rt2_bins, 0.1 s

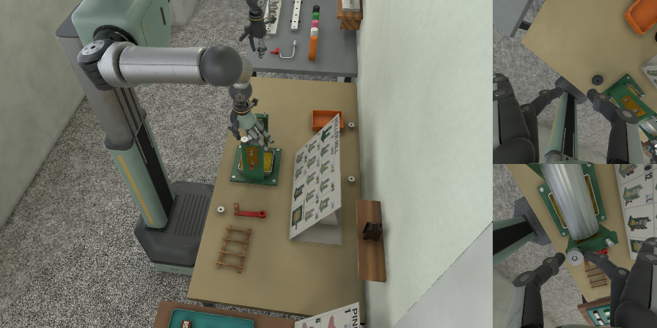R 403 -76 251, 0 0 -100, 95 -31 0, 30, tips 0 -25 145, 23 101 131, 0 23 146, -23 102 129. L 392 365 324, 0 -1 -100, 63 -78 0, 38, tips 0 29 145, 23 -100 131, 0 -27 147, -23 -103 129. Base. Camera 602 -990 1277, -13 61 -78, 99 15 -5

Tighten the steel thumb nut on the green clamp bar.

0 128 128 128 128 128 128 194 128 128 128 128 128 128 128 128 128 128 128 128 128 128 128 128 128 128 179 128 128 128 128 128 128 128 128 128 128 128 128 128 128 128
